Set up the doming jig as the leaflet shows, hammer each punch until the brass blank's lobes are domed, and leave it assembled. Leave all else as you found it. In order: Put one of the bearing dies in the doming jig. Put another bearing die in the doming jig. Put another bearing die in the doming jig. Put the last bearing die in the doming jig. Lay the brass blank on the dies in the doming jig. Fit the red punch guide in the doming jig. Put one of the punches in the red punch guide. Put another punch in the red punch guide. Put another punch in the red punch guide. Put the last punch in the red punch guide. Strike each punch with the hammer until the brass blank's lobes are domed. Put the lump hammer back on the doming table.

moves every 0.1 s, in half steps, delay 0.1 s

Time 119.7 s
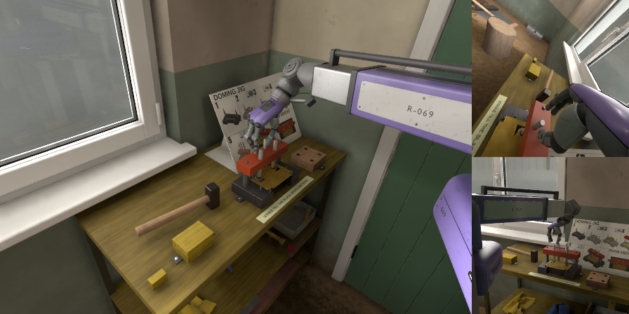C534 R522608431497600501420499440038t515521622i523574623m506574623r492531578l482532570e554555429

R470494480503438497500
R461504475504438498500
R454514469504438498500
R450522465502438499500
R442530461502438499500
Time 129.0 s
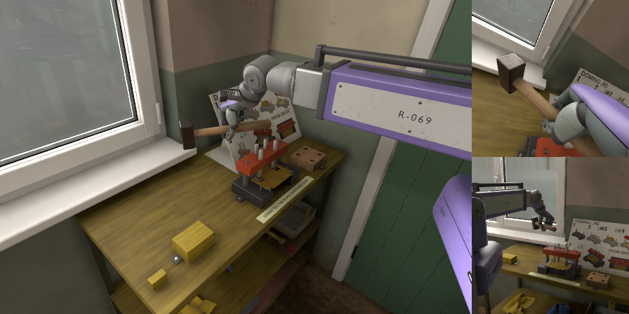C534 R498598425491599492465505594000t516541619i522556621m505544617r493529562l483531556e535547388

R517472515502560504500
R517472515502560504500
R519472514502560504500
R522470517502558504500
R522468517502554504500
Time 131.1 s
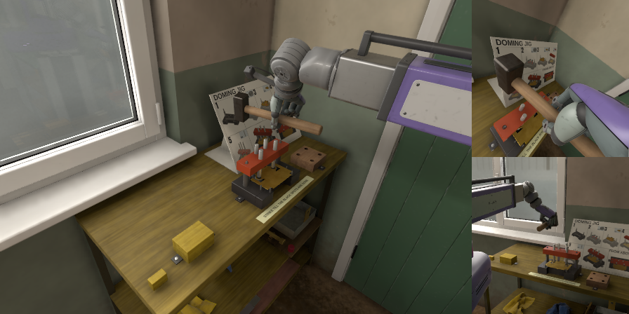C534 R536588419486599503540504591000t515540620i524555621m505544617r493529562l483531556e558539375

R500496500502500504500 B468502500
B482502500
Rm499498499
hold
hold
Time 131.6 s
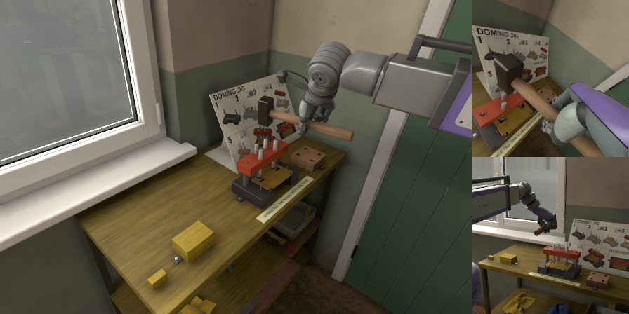C534 R546588414485599503540504591000t516540620i524555621m506545617r493529562l483531556e566539371

hold
Rt500529485m500497498
hold
hold
Rm499498499
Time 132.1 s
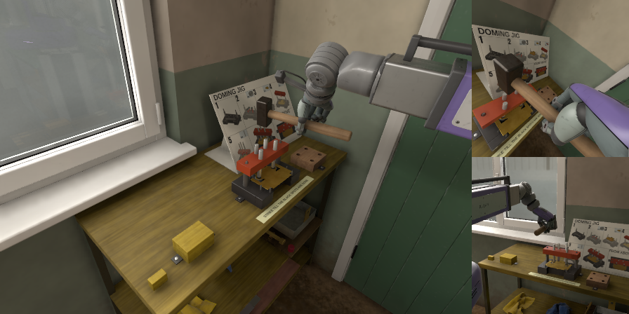C534 R546588415485599502540504591000t515540620i524555621m506545617r493529562l483531556e566539371

hold
hold
R512382493514502533500
R517304489521504554500
R504430500502504525500
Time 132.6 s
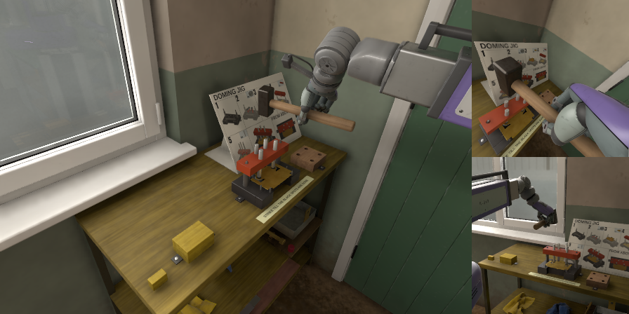C534 R547567414467594510541505591000t515540620i523555621m505544617r493529562l483531556e575524367

R480644519473502477500
R477782518454500443500t502529485m499495497
R501788497453500440500
R526574474487500484500m499496498
R541334463526500535500t506534478i497486494m498491494
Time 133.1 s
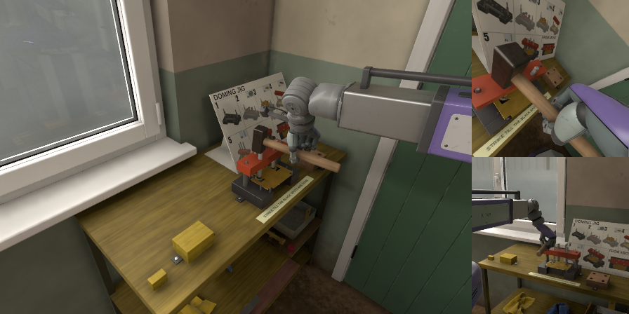C534 R546616414499598482546517587000t515540620i523551620m507546618r493529563l483531556e558556381

R533218475545500559500i497489495m498490493
R505222502547500560500i496485493m500493495
R477386523522500527500t504532480i496484493
R466592532487500484500t503530482i500481493
R473746524459500450500t501526485i501479492
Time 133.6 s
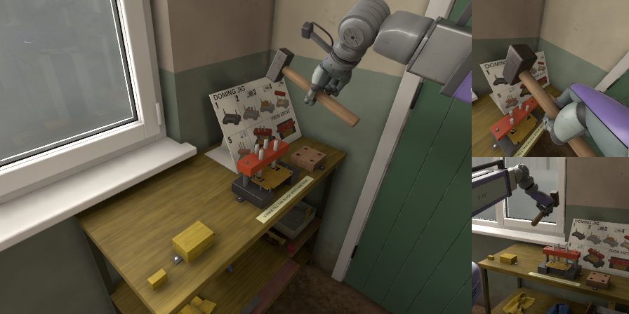C534 R547570414467594507541508591000t518545617i520556621m505544617r493529563l483531556e576524367

R494808502449500435500
R520646481476500469500
R536390467518500523500t502529483i496481492
R542284465534500544500i496486494m500492494
R526360480524500531500t502532481i495484493m500496497
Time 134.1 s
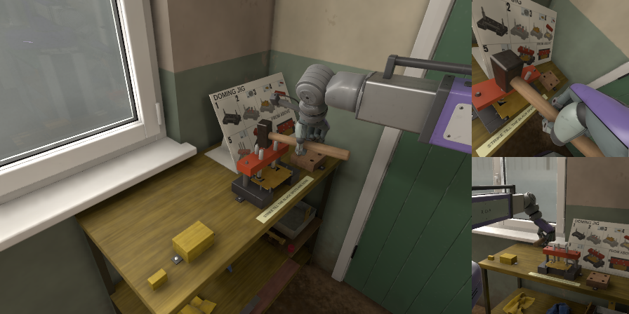C534 R550591410482598495543513589000t517542619i525553621m505542616r493529562l483531556e571540371

hold
R497494503t501530483i498483493m500495497
hold
R501446502513502510500
R496348506533506523500
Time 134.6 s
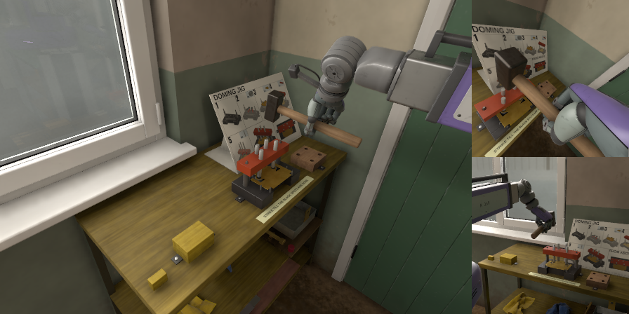C534 R550583410477597500543510590000t517542619i522556621m505542616r493529561l483531556e573535368

R490362513532506519500
R479530522502504488500t500530483i498481492
R473704524469500457500
R487804510449500437500
R513716486463500455500
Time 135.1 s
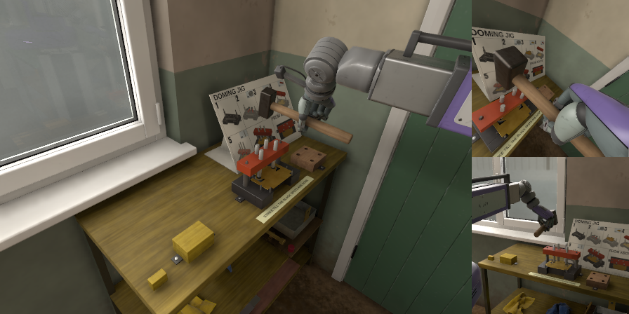C534 R547605414498600492546508588000t516542619i520555621m505543617r493529562l483531556e559551377

R532464469505500507500
R540270466537500547500t506530481i500485493m500491493
R521220487547500560500t506532480m500493495
R490282513539500551500
R471468530508500510500
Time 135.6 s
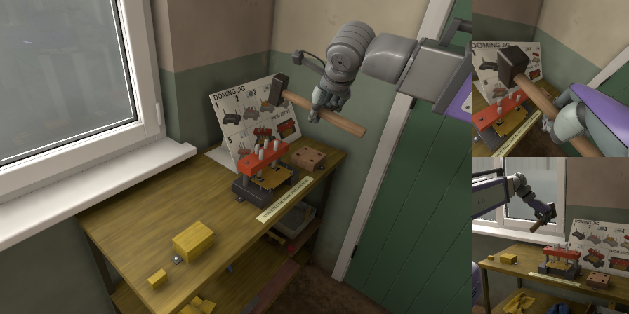C534 R550567411472595513545501589000t518544618i521555621m505543616r493529562l483531556e575525364

R468656531476500469500t502528482i499483493
R481778517454500443500t502527483m499492494
R504768494454500443500
R528542473492500490500
R539318464529500538500
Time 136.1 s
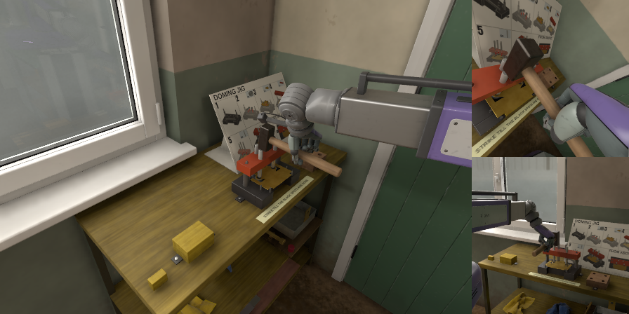C534 R549611412502599489547509588000t518546617i517556621m505544617r493529562l483531556e559555376

R537304469532500541500
R518408486517500521500t502528482i503482493m499495497
R500482500
hold
R499486503503500503500
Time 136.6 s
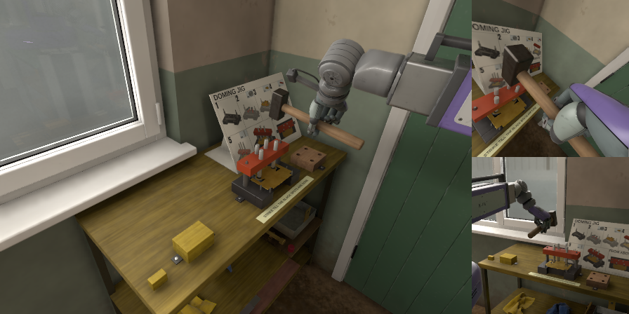C534 R552586409486599502545504589000t520545618i522556621m505543616r493529562l483531556e571537366

R488412512512492512500
R470328526519482520500
R464424533503484503500
R465614534478494473500
R477764518458498446500
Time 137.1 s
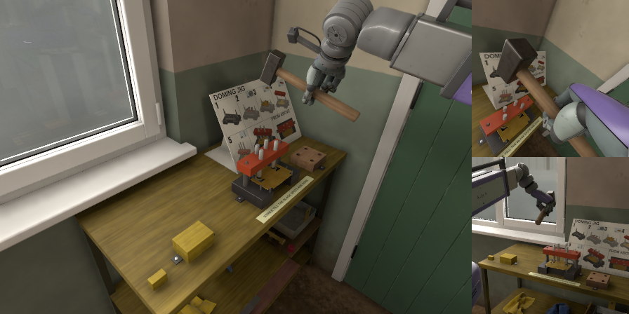C534 R545578415488599500537505593000t519546617i523555621m506544617r493529562l483531556e564530373

R499810498451500436500
R523624477480500474500t502527483i497481492
R536366467521500528500
R534228473544500557500t503524485i497480492m499491495
R507216497548500562500t502526483m499496498
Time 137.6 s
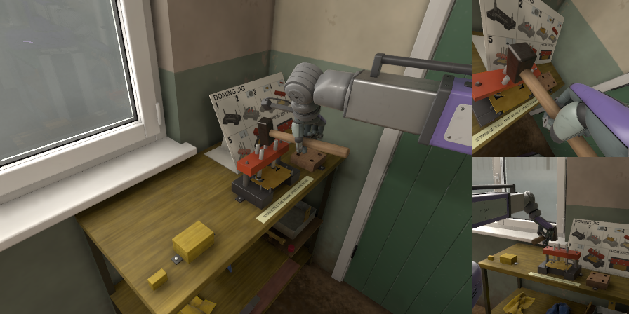C534 R550587411495600494538507592000t520547617i520557621m505541615r493529561l483531556e566536371

R480344519
R466544534495500493500t502528482i497479491l501500501
R470720528464500456500
R490810507449500435500
R516692482
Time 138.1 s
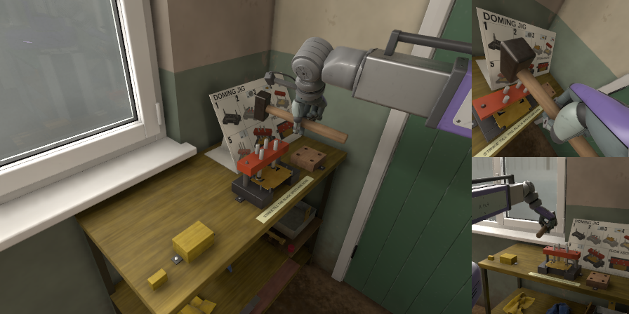C534 R545598415502599488538510592000t519546617i523555621m505542616r493529562l483531556e560538376

R532440469510500513500m500498498
R540288466534500544500t504528483i496479490m499493496
R530336479526500537500t504530481i496477489
R508440492m499492495
R497492503
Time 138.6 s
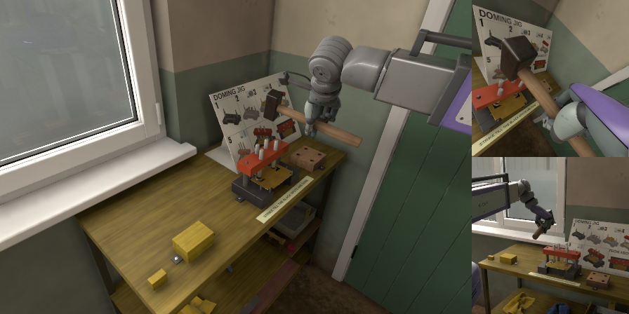C534 R551587409495600494537507593000t519546618i522555621m505542617r493529562l482531557e567537370

Ri497478490m499494496
R499462503504502509500m500495497
R491372510508506534500
R484346518504508542500
R478494525486506508500i496476489m499494496
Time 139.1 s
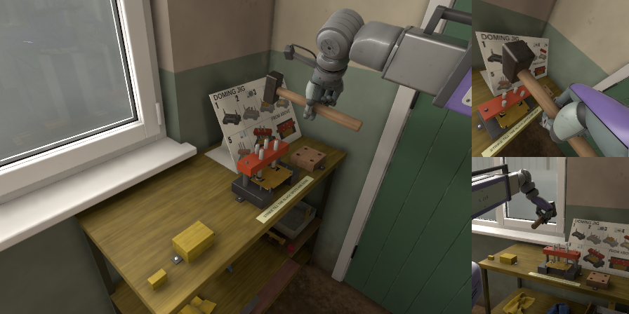C534 R548567412478598497539512591000t520546618i523555621m505541617r493529562l482531557e571521371

R474676526466502466500
R485796511451500440500
R511756489458500446500m499495497
R530526472496500495500m500496497
R538306467532500541500t502529481i497482492m499490492
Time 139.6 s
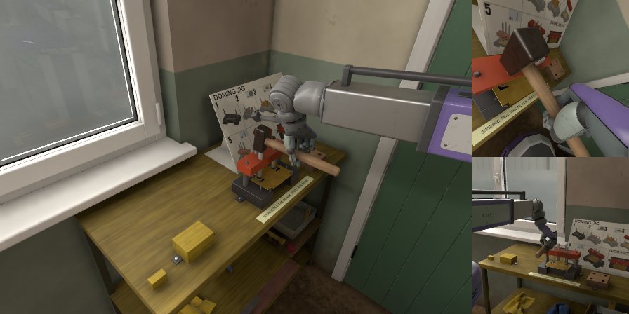C534 R547616412511594468546524585000t519547618i522555621m506544618r493529563l483531557e552557388

R525226481546500559500
R496242506546500557500i496479491m499494496
R474406526518500523500
R466606532483500479500
R476758521459500448500t503529482m499491494
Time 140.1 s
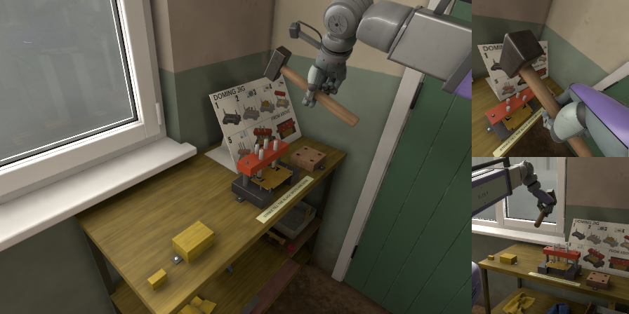C534 R546578413485598489541517590000t519547617i525554621m505542617r493529562l482531557e565528377

R500806500449500437500
R523628477479500472500
R535376470522500526500
R539282468537500545500t505529481i494480491m499488492
R525364481524500531500i494478490m499493496l501500501
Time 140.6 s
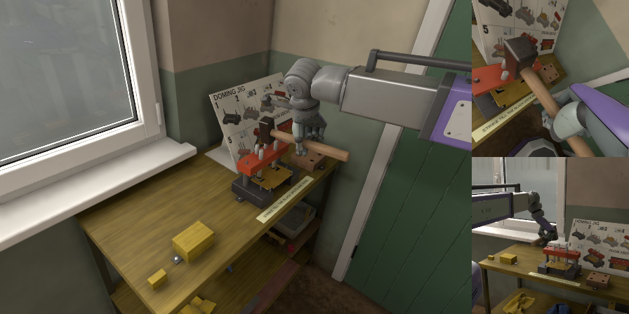C534 R551591409495598481543520588000t520547618i525555621m505540616r493529562l482531557e565538377

R505460496
hold
hold
R487392510499494524500
R474324520495490539500
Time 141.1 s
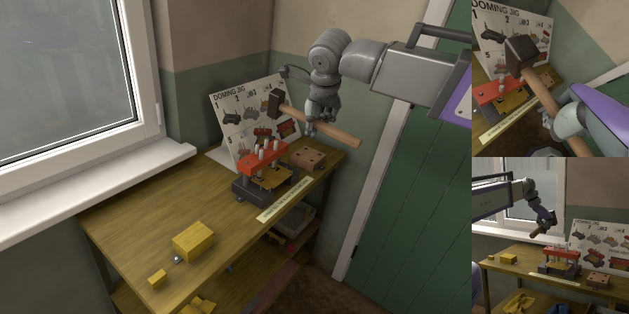C534 R550580409487598482540522589000t520547618i523556621m505539616r493528561l482531556e569529376

R470444528482494514500
R470646528467498473500
R482780514454500441500m499491494
R506788493453500440500
R527576478489500483500
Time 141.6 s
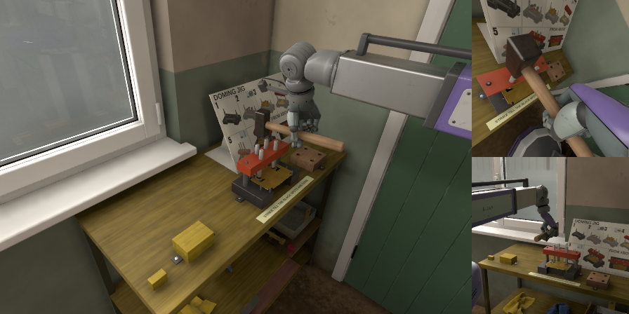C534 R546613412509587452546539580000t518548618i523556621m505541618r493529562l482530557e551555396

R538340471527500534500m499490492
R538286471537500545500t506528481m499490492
R519386483t503529480m500498499
hold
R497498503
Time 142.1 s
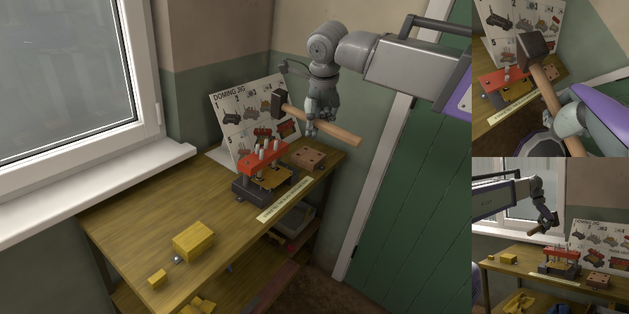C534 R551587408492594466539534585000t520548618i523557622m505537615r493529561l482530557e566533383

hold
R504494500504500505500
R508494503506500508500
R518518506506500515500
R528558510509500522500
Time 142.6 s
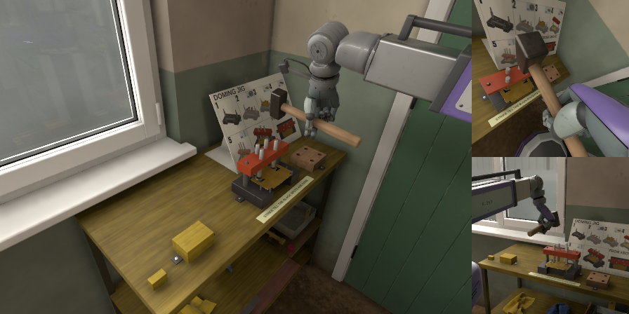C534 R552589409488594467538535586000t520548618i523557622m505537615r493529562l482530557e570534383

R533586512514500527500
R534594514514502529500i496476489
R533594512514502529500m500498498
R536594513514502529500
R536594513514500529500
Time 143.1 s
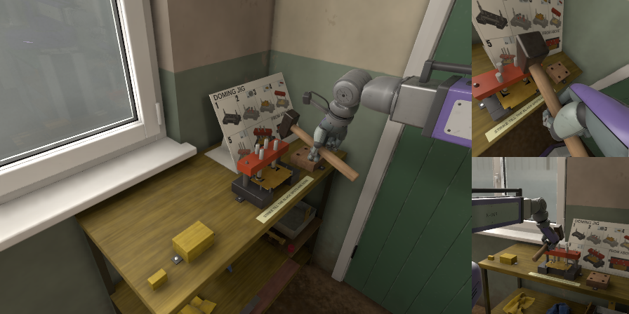C534 R559614412466591476530534589000t520548618i523556622m505538615r493529561l482530557e588556380

R534594514514500527500
R533596512514502527500
R533596512514502527500
R533594512514502527500t503529479m500499499
R533590512513502525500
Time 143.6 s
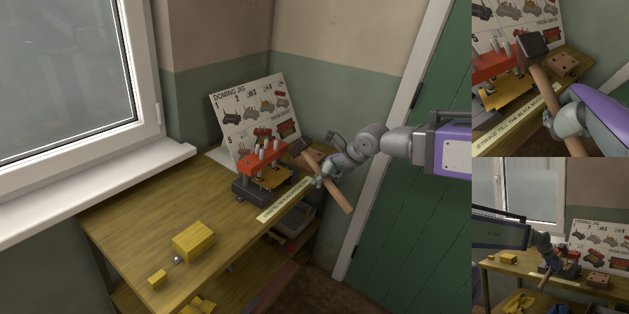C534 R566639416446583485523532592000t520549618i523557622m505538615r493529562l482530557e604581378

R528574510511502521500
R520550507509502516500m500499500
R512526503506500508500
R507510501
R503500501
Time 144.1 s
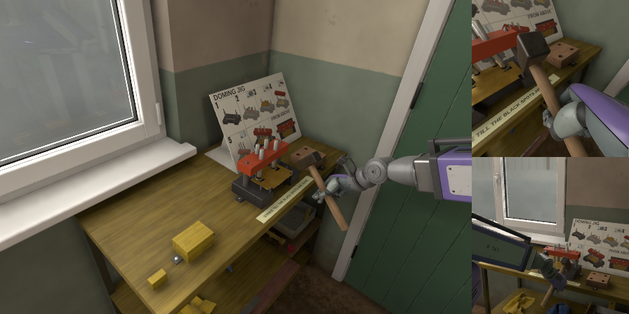C534 R571652418437576489520530593000t520549618i523557622m505538616r492529562l482530557e611594378

hold
hold
R495474498501500497500
R488448497500498494500
R478422499499496492500
R470406502497494488500
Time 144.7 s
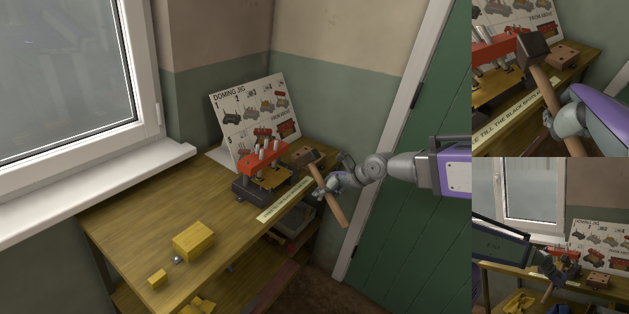C534 R569645418439579487520531593000t520549618i523557622m505538616r492529562l482530557e608586378

R468398501497494488500
R469396498495494489500
R471396493495494489500
R476394489497494488500
R479394485497494488500
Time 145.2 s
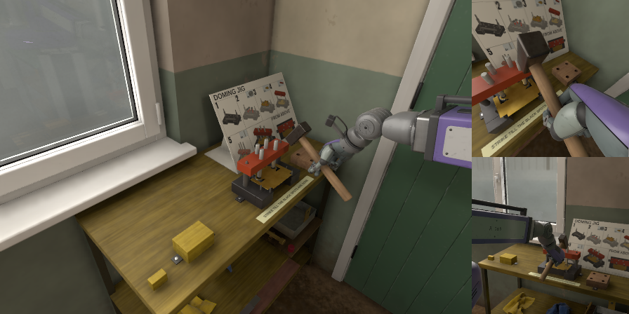C534 R561619417450585480519533592000t520549618i523557622m505538616r492529562l482530557e598561380

R480394484495494489500
R477398488495494489500i496475489
R475396491495494489500
R473396492495494489500m500499500
R473396492496494491500
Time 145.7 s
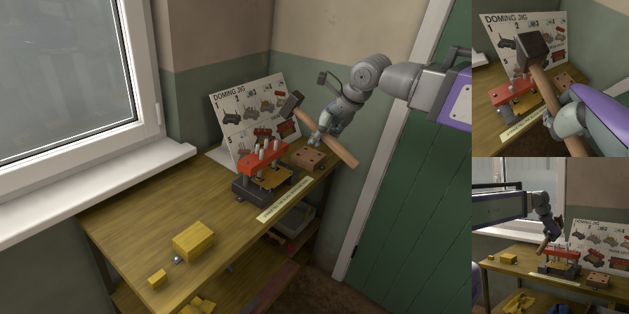C534 R555592413462589474519535592000t520549618i523557622m505538616r492529562l482530557e588537381

R473396492495494489500
R471396493495494489500
R472396495495492489500
R472420496494492485500
R469540509482496473500
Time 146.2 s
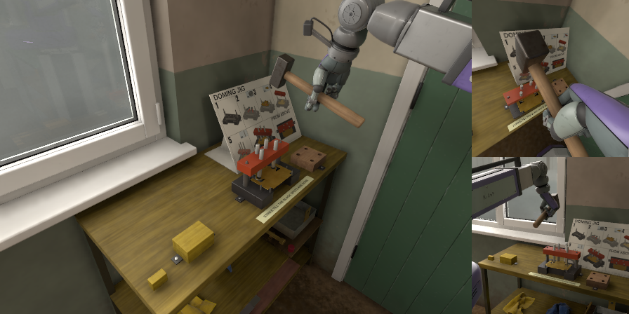C534 R548565411475591467519538591000t520549618i523557622m505538617r492529561l482530557e575514384

R467680520466498456500
R484788513451500440500m500499499
R508792492453500440500
R527582478489500483500
R538340471527500534500t503528481i496479491m499491493
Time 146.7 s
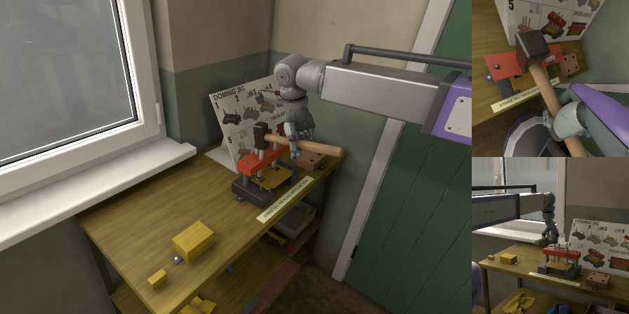C534 R546617411513577438538554575000t517550617i523556621m505541618r492529563l482530557e553556401

R531224480546500559500t504527482i496478490m499490492
R499230503549500560500m499495496
R474366520526500530500m500499499
R464570528491500489500t502528481
R473736522461500454500m500497498
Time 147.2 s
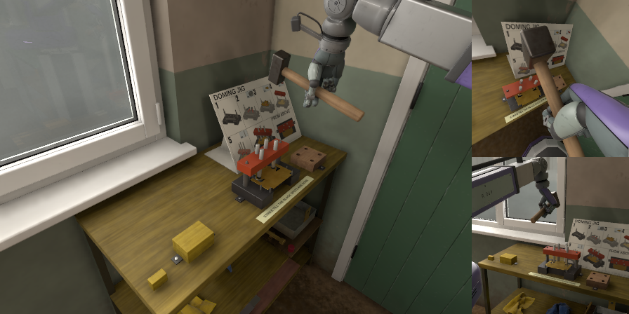C534 R546570411485591461522541588000t519550617i524556622m505537615r492529563l482530557e566523390

R497812503449500435500
R521676483471500462500
R534426473513500516500i495476490
R540280472539500546500t505525483i495478491m499492494
R526340480529500533500t503526482i495476490m499497497
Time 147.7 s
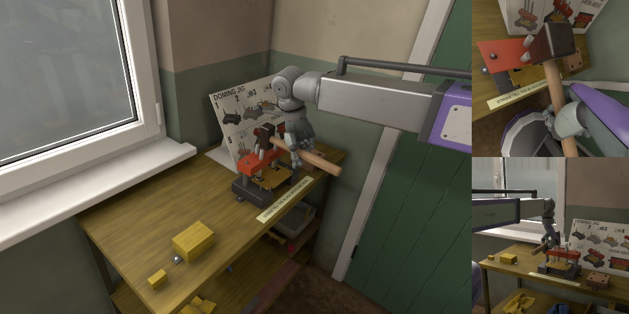C534 R548607410507581442534553578000t519550617i524558622m505536615r492528561l482530557e557549398

R506446493512500512500t503528481
Rt503528480
Rm500499500
R496498495501500502500i495477490
R483510481499500503500
